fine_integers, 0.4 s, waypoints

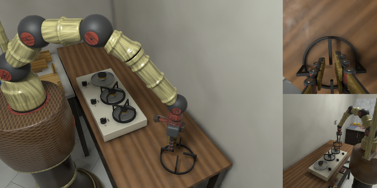R 646 -286 102, -1 1 -100, 51 86 1, 21. Base. Camera 339 -890 1008, 20 73 -66, 96 -27 -1
64573,-28615,10170,-8272,-30189,-185,2058,0,0,0

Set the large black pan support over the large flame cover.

64694,-28677,7231,-8291,-30283,-74,2059,-20,41,1
